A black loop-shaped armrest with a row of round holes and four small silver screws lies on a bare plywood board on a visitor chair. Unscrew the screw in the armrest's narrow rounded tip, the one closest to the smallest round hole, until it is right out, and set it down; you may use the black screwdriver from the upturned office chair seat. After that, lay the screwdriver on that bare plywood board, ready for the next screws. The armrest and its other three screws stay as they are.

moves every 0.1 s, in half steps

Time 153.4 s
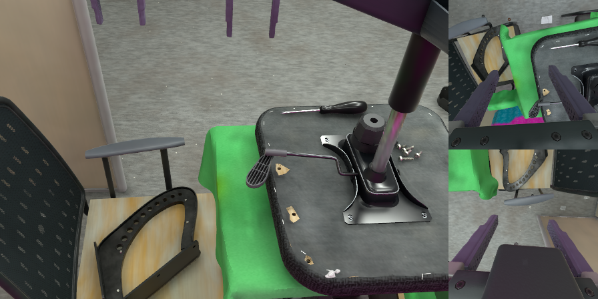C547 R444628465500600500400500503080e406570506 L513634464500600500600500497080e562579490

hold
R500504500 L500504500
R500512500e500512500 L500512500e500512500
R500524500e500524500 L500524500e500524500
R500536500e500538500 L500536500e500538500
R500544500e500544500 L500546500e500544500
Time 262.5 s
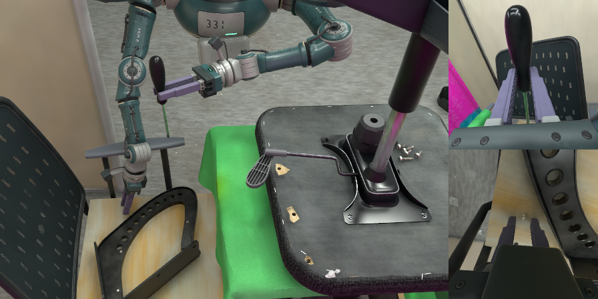C547 R424787460471595490533500406023e435689504 L461664450412499452453518586021e566651486

R508452503501500496500e433456489
R505434504504500488500
R502416501507502481500
R500412500508500476500
R498422499507500478500
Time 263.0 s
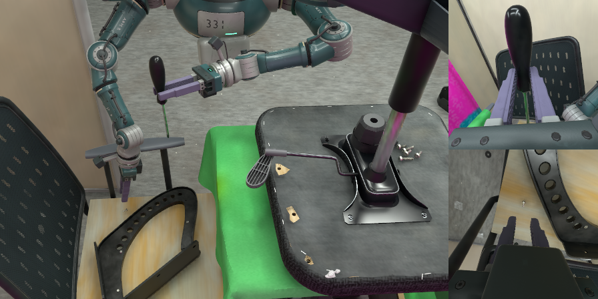C547 R425770460481598493533499406023e417676503 L460664450412499452453518586021e566651486

R500448500507500485500
R503476500
R503494500502500497500 L501500498
hold
hold
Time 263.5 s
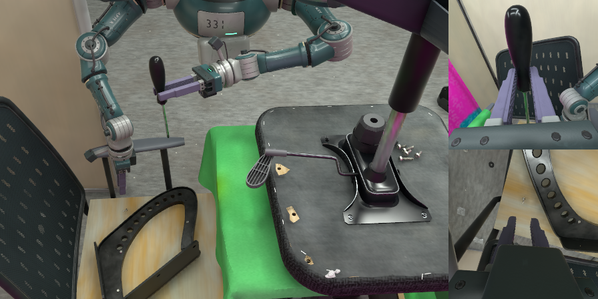C547 R425763461488599496533500406023e412672504 L461664450412499452453518586021e566651486

R500498500 L500498500
R500490500e498488499 L500488500e500488500
R500474500e498472499 L500472500e500472500
R498456499e497458500 L500456500e500456500
R498446499e496450502 L500448500e500450500
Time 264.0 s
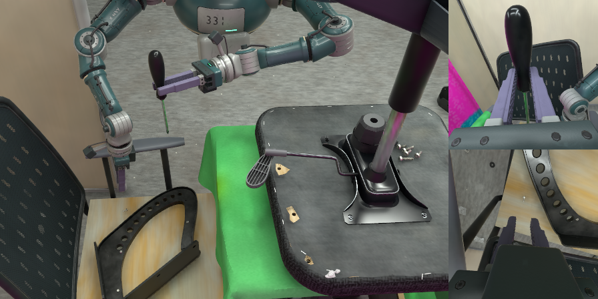C547 R425758461488599496533500406023e412667504 L461659450412499452453518586021e566646486

R500448500e497450500 L500448500e500450500
R500458500e500456500 L500456500e500456500
R500474500e506468499 L500474500e498472499
Le500488500
hold
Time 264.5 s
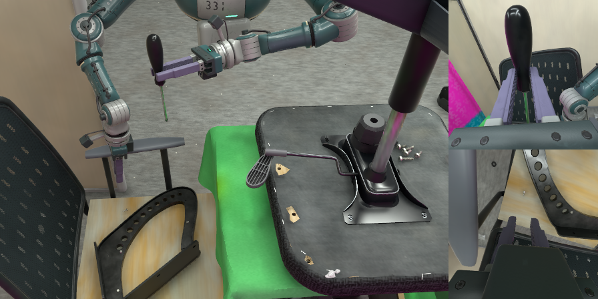C547 R424749461488599496533500406023e412658504 L461651450412499452453518586021e566637486

hold
hold
hold
R514474505495512496530 L507524508511498506500
R530446510491526493500 L516550515523498513500
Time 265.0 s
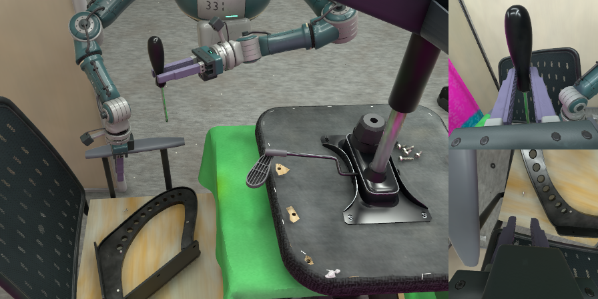C547 R426746461490599494528497404023e411658505 L461654451412499452452513587021e567638487

R545418517486540489500 L526578525537500518500
R553406520485548486500 L529592528541500522500
R557398524486552482500 L530600533544500524500
R557396524487552480500 L528602539544500524500
R557398524489552479500 L524598544544500521500
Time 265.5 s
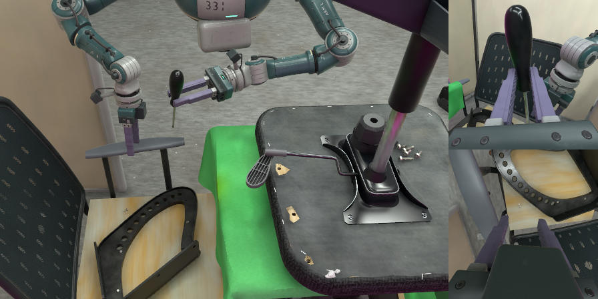C547 R439723466499599484487484402051e401648511 L468676459413499451453473584021e573662496

R560398524489552479500 L522598550543500520500
R560398524490550477500e488466509 L520596553541498522500e508566565
R561398522491550475500 L518592555540498521500e503554558
R571406517492552474500 L515576547532500517500
R581414510494554472500 L512558534526500512500
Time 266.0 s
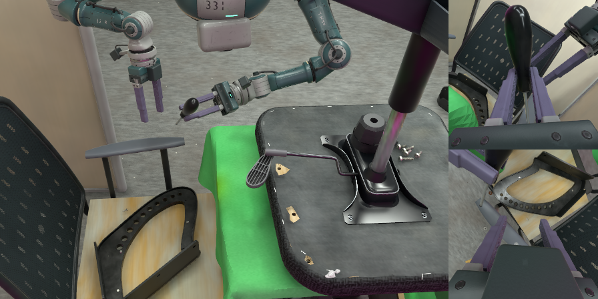C547 R455698472509596473443483419053e399641513 L473698471413500450460440570021e575677510

R594422502496556469500 L505532519
R599432496497554468500 L501512506506500502500
R595456488496548469500
R581486484497538475500
R556518480499524484500
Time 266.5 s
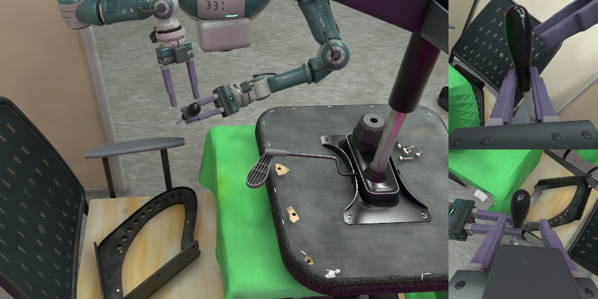C547 R477687470519592465414498449053e410640501 L473701473413501450461436567021e575679512

R530538480501510493500
R512542481e508520496
R505534486498500499500e503512500
R503520492
hold
